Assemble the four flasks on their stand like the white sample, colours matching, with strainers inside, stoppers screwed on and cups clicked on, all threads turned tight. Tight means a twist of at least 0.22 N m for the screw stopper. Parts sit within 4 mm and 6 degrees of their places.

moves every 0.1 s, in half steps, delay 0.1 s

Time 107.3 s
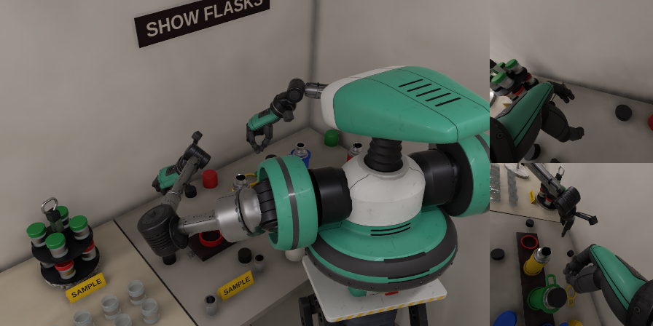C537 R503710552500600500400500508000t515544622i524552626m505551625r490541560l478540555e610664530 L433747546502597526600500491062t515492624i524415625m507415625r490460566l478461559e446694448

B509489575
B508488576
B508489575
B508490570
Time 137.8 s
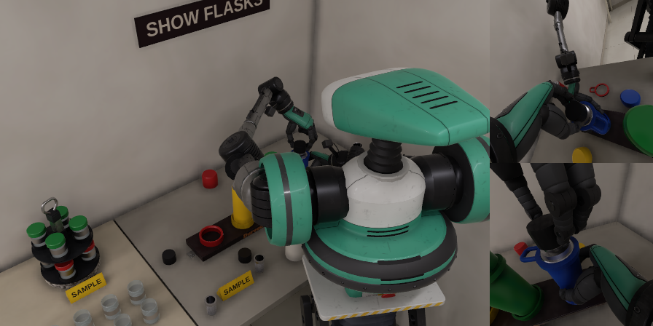C537 R539754575428569492487499599051t515512625i525578626m507580625r490543556l478541551e645701509 L539725574500600500404500529032t514479624i523429626m506435625r490460559l479460554e493681506

Lr500499498l500499498
Lt503479495i499514496m500508497r500499499
Lt501490498i500507498m500504498l500500499
Lt499500500i500499500m500499500r500501501l500501501
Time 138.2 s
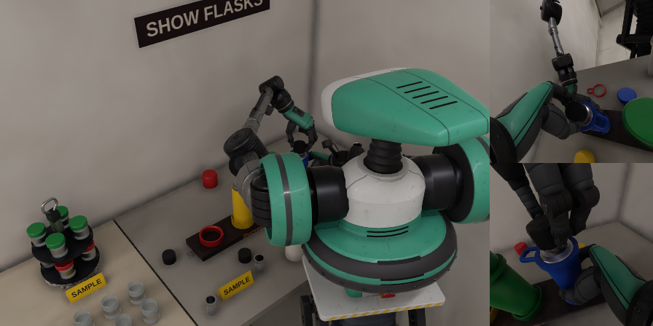C537 R539754575429569492487499599051t515512625i525578626m507580625r490543556l478541551e645701509 L539725574500600500405500533032t514479624i524429626m506435625r490458556l478459551e495680507

L500498500500494500500t500501500
L498498499500492500500t500501500i499498500m500498500
L496500501501468502500t501501500i500498500m500498500
L496500501501432502500t501502500i500497500m500497500e418534465
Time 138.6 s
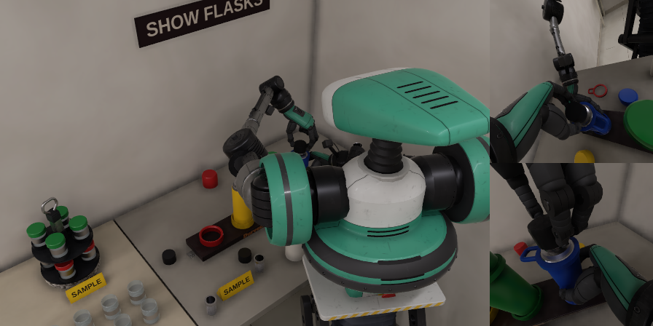C537 R539754575429569492487499599051t515512625i525578626m507580625r490543556l478541551e645701509 L539725574500600500404500528037t513482624i523427626m506432625r490459557l478460552e491682506

L496500501500404500500t502508500i500492500m500487500r500500502l501500502
L496500499501390498500m501486499r500499505l501501505
L498500499501386498500t501504500m501487499r500501506
L502500499502388499500m500497500r500501504
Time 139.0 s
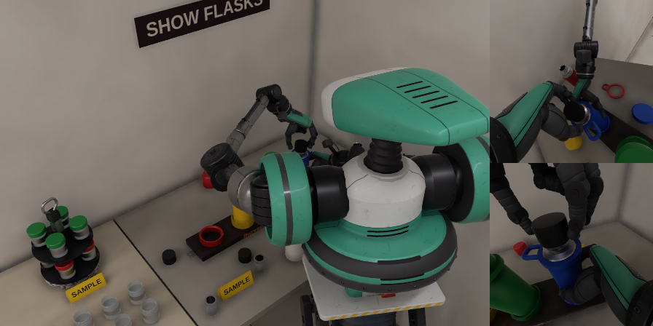C537 R539754575429570491488500599051t516512625i524578626m506580625r490543556l478541551e645701509 L538725575499600499404499472052t515488624i523420626m506421625r490459560l478460554e477688498

L502500499502392501500t500499500m500502500r500501503l500500502
L502500501500392500500t500499500l500500502
L500500500500390500500m500502500r500500502
L499500502502388501500l500500502
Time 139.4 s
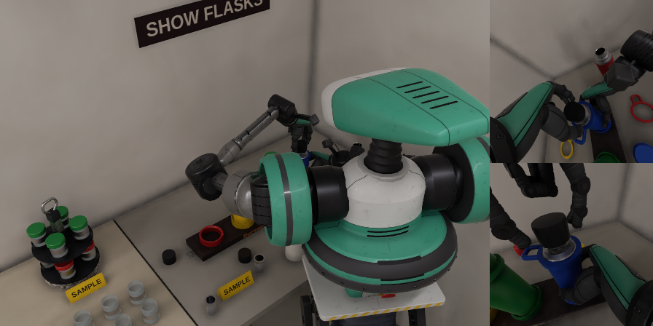C537 R539754575429570491488500599051t516512625i524578626m506580625r490543556l478541551e645701509 L539725574500600499452499412054t515488624i523419626m506419625r490460564l478461558e470690492

L500500500502388501500t500496500i500504499m500503500
L500498500500386500500t500495500i500505499m500505500e572504538
L500500500500396500500t500495500i500505500
L500498500499430502500t500496500i500505500m500505500
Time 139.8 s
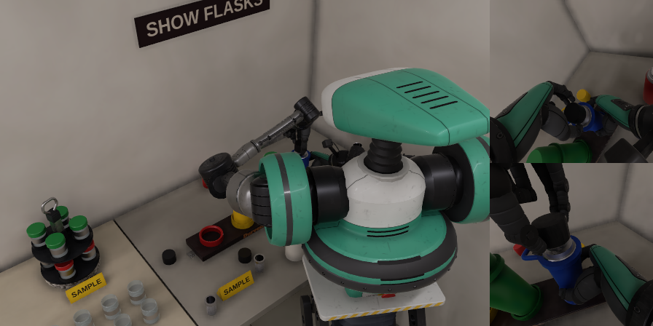C537 R539754575429570491488500599051t516512625i524578626m506580625r490543556l478541551e645701509 L539725574501600500538500408046t515484624i523423625m506423625r490460566l478461560e483692499

L501500498499464502500t500501500i500504500m500504500
Li500505500m500504500
Li500504500m500504500
Li500504500m500504500
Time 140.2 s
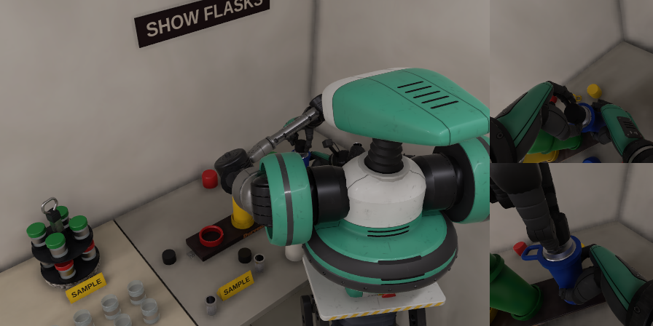C537 R539754575429570491488500599051t516512625i524578626m506580625r490543556l478541551e645701509 L538725574500600500559500419042t515485624i523428625m506428625r490460566l478461560e487692501

L502500501498504501500i500505500m500504500
L502500501498514501500m500504500
L500500500500534500500i500499500m500504500
L501500498500568500500m500504500
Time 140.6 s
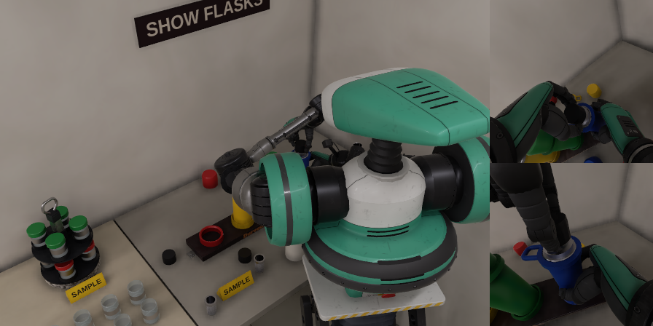C537 R539754575429569491488500599051t516512625i524578626m506580625r490543556l478541551e645701509 L539725575500600499553500415038t515485624i523432626m506433625r490460566l478461560e485692500

L499500498500598500500m500504500e424492467
Rt502537490i497483496 L501500498501612498500t500493499i500504499m500501499l501500499
Rm500484497 L500500500499612498500t501484498i499509498m500504498r500499498l501500497
L502500501499610498500t502477495i499514497m500507496r500500497
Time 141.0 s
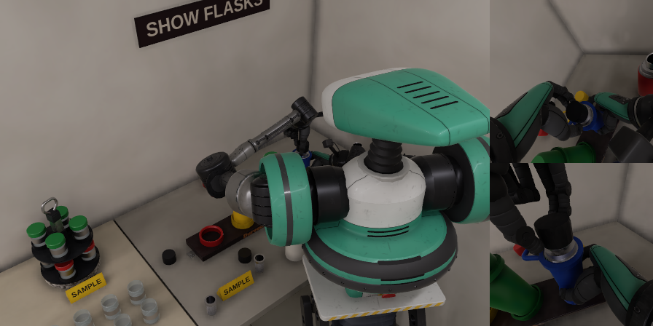C537 R539754575429570492488499599051t515512625i524578625m506580625r490543556l478541551e645701509 L539725574499600500498499400036t515484624i524429625m506436625r490460566l479461560e474691495

L502500501501610498500t502479496i499514497m500508497l501500497
L502498499501610498500t501480495i499516496m500509497r500500497l501500497
L502498499499610498500i498517496r500500497
L502500499499610498500l500500498
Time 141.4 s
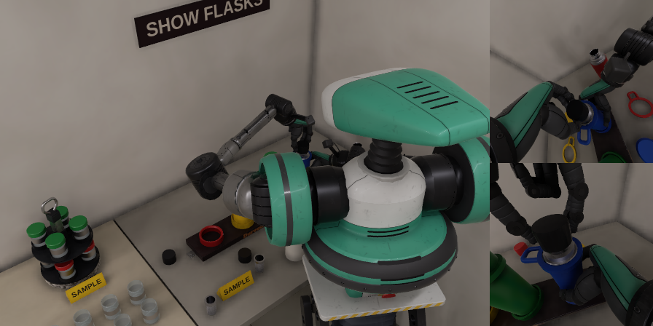C537 R539754575428569492488499599051t514511624i523577625m507579625r490543556l478541551e645701509 L538725574499600500428499430029t515478624i524430626m506438624r491460562l479461556e470689493

L502500499499612498500t502481495r499500497l500500498
L501500498498610499500
L501500498500602500500t503480495r500499497l500499498
L501498496500572500500t503481496m500506498r500499498
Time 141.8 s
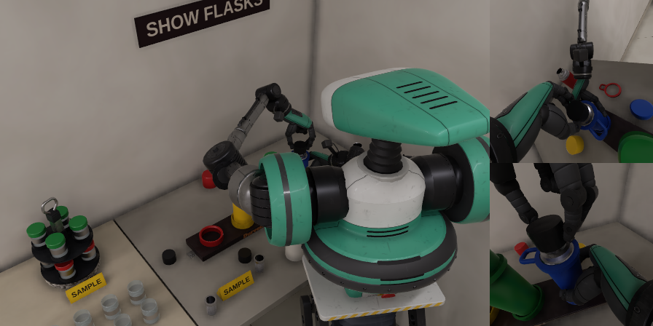C537 R539754575428569492487499599052t514511624i523577625m507579625r490543556l478541551e645702508 L539726575500600500400500510029t514478624i524431626m506438624r490460559l479461553e489682505

L501498496500534500500t503487498i498512497m500504499
Lt503485497i498513497r500499499l500499499
Rt504537491i498485497m499486497 Lt503482496i498514496m500505498
hold
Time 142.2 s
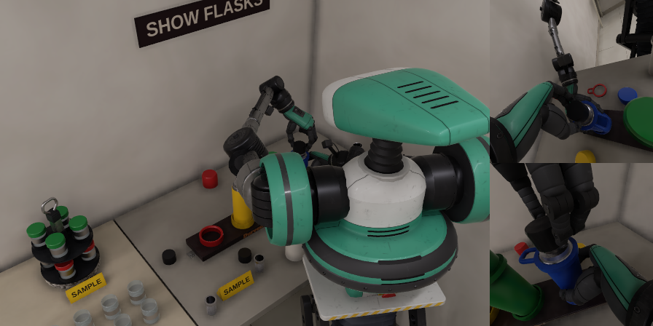C537 R539754575428569492487499599052t515511624i523577625m507579625r490543556l478541551e645702509 L539725574501600500406501533030t515479624i524431626m506439624r490459557l479459552e494680507

L500500500499498502500t501492499i499506499m500502499
L500500500499496502500t500501500i500499500m500499500r500501500l500501501
L498500499499494502500t500501500
L498500501500492500500t501502500i500498500m500498500
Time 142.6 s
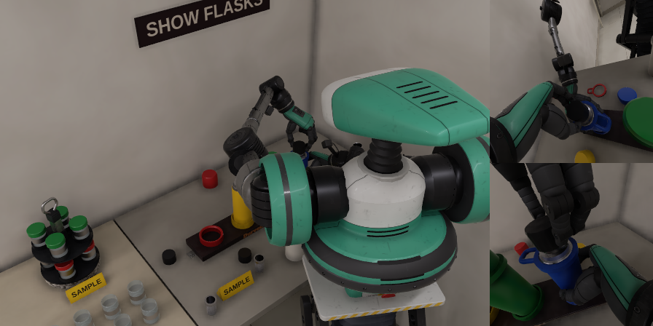C537 R539754575428569492487499599052t515511624i523577625m507579625r490543556l478541551e645702509 L539725574500600500405500532032t514481624i524430626m506438624r491459557l478460552e494680507

L498500501500464500500t501502500i500498500m500498500
L498500501499424502500t501504500i500496500m500496500e411536461
Rt504538490 L496500499499396502500t501508500i500491499m500484500r500501502l501501503
L497500497500386500500m501481500r499499505
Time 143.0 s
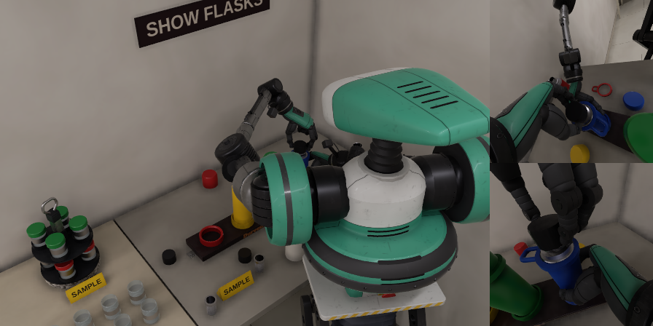C537 R539754575429569492488499599051t516512624i523578625m506579625r490543556l478541551e645701509 L539725575499600499400499498040t514484624i524426626m506432625r491460557l478460552e480685500

L501500498502386499500t500503500m501483499r500500505
L502500499502390499500t500499500m500494500r500501504l500500502e453520460
Rt503536491i499482497m500484496 L502500499502390499500m500502500r500501503e480524474
L501498502502388499500m500505501l500500502
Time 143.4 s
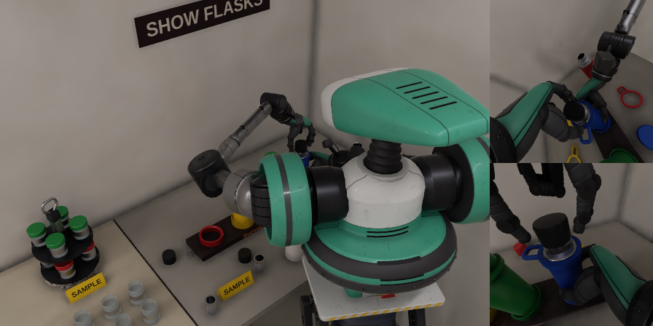C537 R539754575429570492488499599051t516513624i523579625m506580625r490543556l478541551e645701509 L539726574499600499432499427056t515488624i524419625m506415625r490461563l479461556e470690492

L499498502502386501500r500500502
L500498500500386500500l500500502
L502498501502386501500t500495500i500505500m500504500r500499502l500500503
L502500501501386502500m500505500
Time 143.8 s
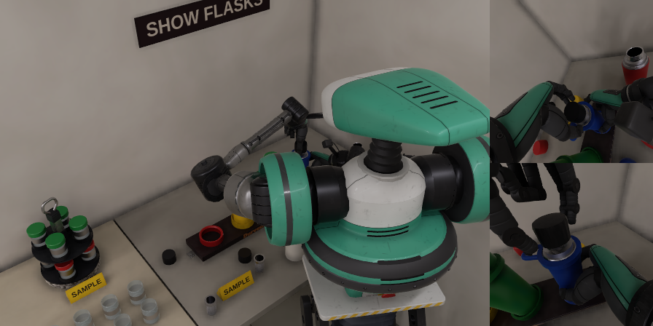C537 R539754575429570491488500599051t516513624i524579625m507580625r490543556l478541551e645701509 L538725574501600499495499400054t515488624i524419625m506419625r490461565l478461558e474692494

L500498500499406502500i500505500m500505500
L501498498499442502500t500496500i500504500m500505500
L501500498499474502500t500501500i500504500m500505500e522492512
Li500504500m500505500
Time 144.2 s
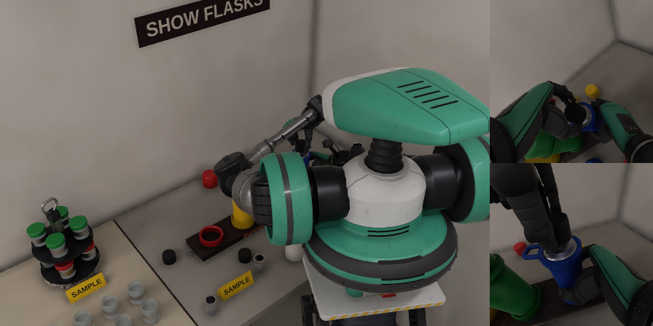C537 R539754575429570491488500599051t516513624i524579625m507580625r490543556l478541551e645701509 L539725575501600500556500417044t515483624i524425625m506425625r490460566l478461560e487694500

Li500504500m500505500
Li500504500m500505500
Rt501536491 L500498500500506500500i500504500m500505500
L500500500500516500500i500499500m500505500
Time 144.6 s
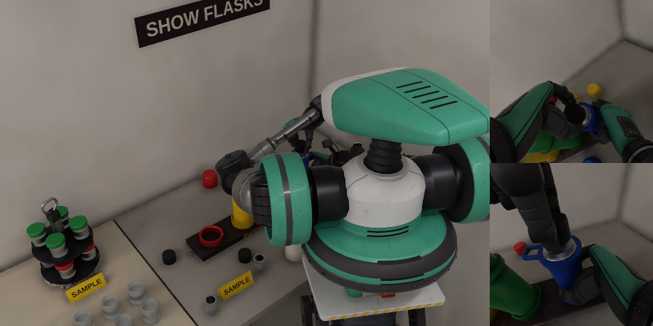C537 R539754575429570491488500599051t516513624i524579625m507580625r490543556l478541551e645701509 L538725574500600500559500419039t515485624i524430625m506431625r490460566l478461560e488693500

L500500500500544500500t501491499i499502500m500503499r500500499l501500499
L500500500498580499500t501481497i499506498m500506497r500500497l501500497
L501500498498604499500t502474495i499511498m499509496
L501500498500612500500t501478495i499511497r500500497l501500497e430490466
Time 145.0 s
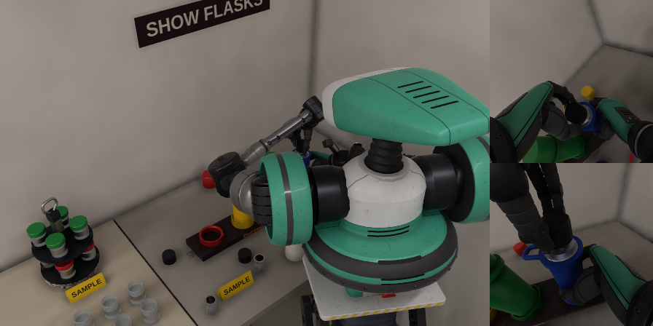C537 R539754575429569491488500599051t515513624i524579625m507580625r490543556l478541551e645701509 L539725575500600499531499405035t516482624i524430625m506434625r490460565l479461559e481693497

L501500498501614498500t501477495i498514497m500511496r500500497l501500497
L502500501501614498500t500478495r500500497
L502500501499614498500r500500497l500500498
L502500501499612498500r500500497l500500498
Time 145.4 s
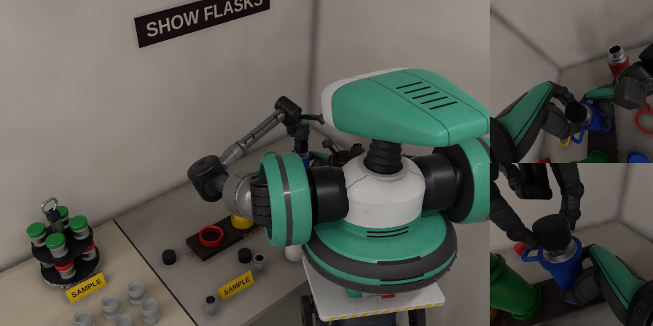C537 R539754575429570492488499599051t515512624i524578625m507580625r490543556l478541551e645701509 L539726574499600500454499411033t515480624i524430625m506434625r490460561l480461555e470691492

L501500498499610498500
L501500498501612498500r500499498l500499498
L502500499501612498500
L502500499500606500500
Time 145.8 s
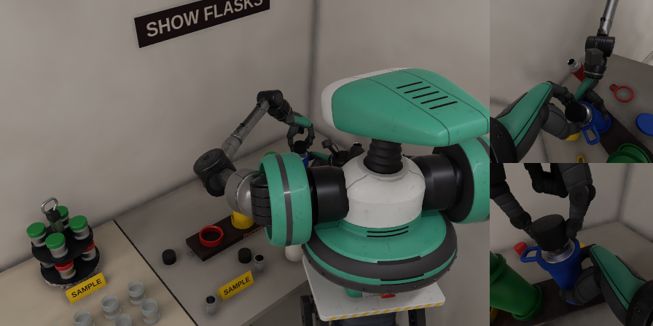C537 R539754575429569492488499599051t515512624i524578625m507580625r490543556l478541551e645701509 L538726574500600500404500470033t515480624i524430625m506434625r491460558l479461553e476688497

L501500498500592500500r499499499l500499499
L501498498500556500500
hold
L496498499499504502500r500499499l500499499
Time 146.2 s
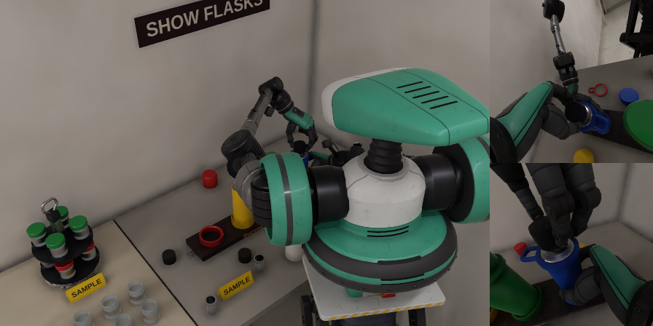C537 R539754575428569491488499599051t515512624i524578625m507580625r490543556l478541551e645701509 L539726574501600500405501531033t514480624i524430626m506434625r490459557l479459552e494681506

hold
hold
L502500501500496500500t501484497i499510498m500507498
Lt500495499i500503499m500502499
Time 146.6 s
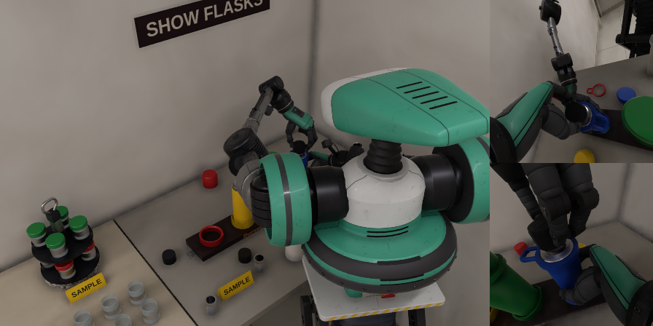C537 R539754575429569492488499599051t515512624i524578625m507580625r490543556l478541551e645701509 L539726574500600500406500533033t514480624i524430626m506434625r490458556l478458551e495680507

L498500499500494500500t500501500i500499500m500499500
L498500499499488502500t501501500i500498500m500499500
Rt503536491 L498500499499456502500t501502500i499498500m500498500
L500500500500420500500t501502500i499498500m500498500e410538457
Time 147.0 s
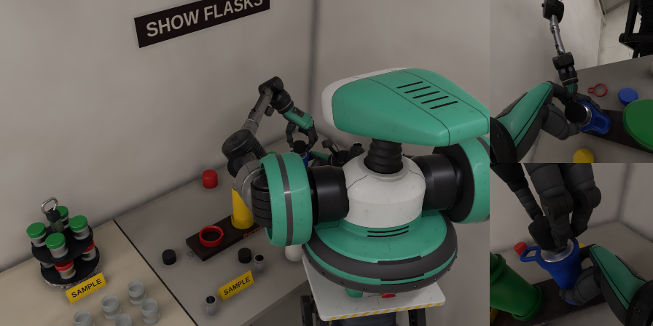C537 R539754575429569491487499599051t515512624i524578625m507580625r490543556l478541551e645701509 L539726574500600500404500528037t513482624i524428626m506432625r490458556l478458551e493681506

L498500499502396501500t501506500i499494500m500493500r500501502l500501501
L498500499500390500500t501507500i500491500m500488499r500501504l500501503
L501500498501388498500t501504500i500493500m500487499l500501503
L502500499502390499500m500493499r500501506l501502506
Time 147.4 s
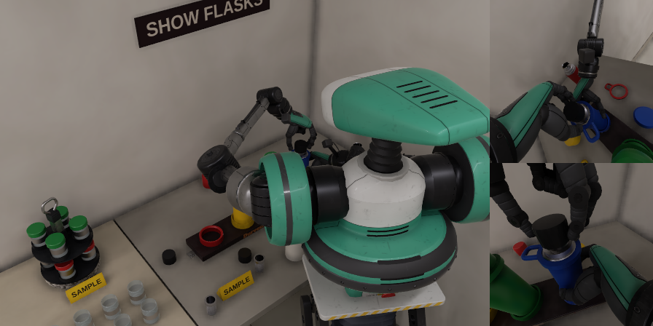C537 R539754575429570491488500599051t516512624i524578625m507580625r490543556l478541551e645701509 L538726574499600499407499464049t514487624i523422626m506424626r490459558l478459552e475688497

L502498501502392499500t500499500m500499500l500501504
L502498501501392498500m500503500r500500504l500500503
L500498500500390500500r500500502l500500502
L500500500500388500500t500499500m500500501r500500502l501501502
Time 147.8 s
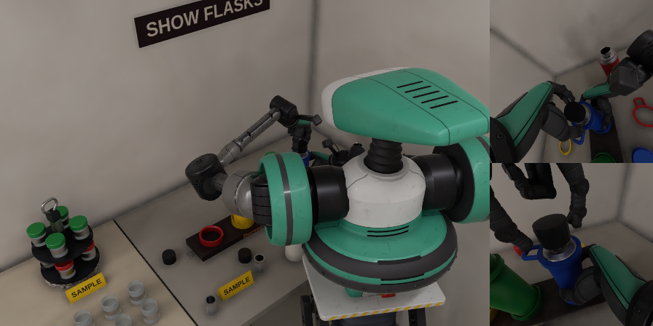C537 R539754575429570491488500599051t516512624i524578625m507580625r490543556l478541551e645701509 L539726574500600500458500409055t515488624i524419626m506418625r490460564l478460557e470690492

L499500502500386500500t500495500i500505500m500505500
L502500501499386502500e580502543
L502500499499408502500t500495500i500505500m500505500
L501498498499444502500t500496500i500506500m500505500
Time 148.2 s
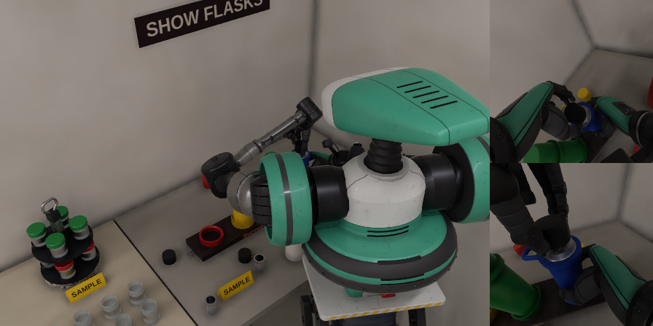C537 R539754575429570491488500599051t516512624i524578625m507580625r490543556l478541551e645701509 L539726574501600500536499407047t515484624i524422626m506422625r490460566l479461559e481692498

L498500499498474501500t500501500i500506500m500505500
L498500499i500506500m500505500
L500500500499500502500i500506500m500505500
L500500500i500506500m500505500
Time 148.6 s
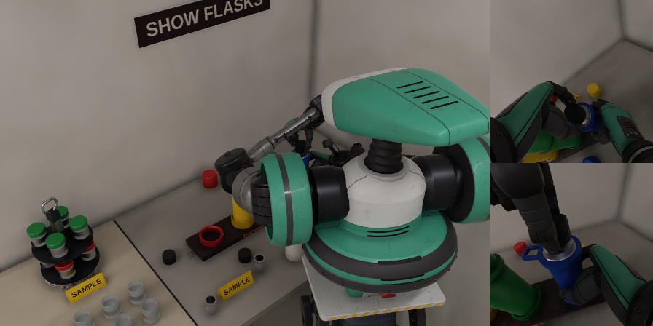C537 R539754575429570491488500599051t516512624i524578625m507580625r490543556l478541551e645701509 L539726574500600500559499420041t514484624i524429626m506428625r490460566l479461559e488692501

L500500500500508500500i500502500m500505500
L501500498500518500500m500505500
L501500498500548500500m500505500
L500502500498582499500t500493499i500506498m500502499
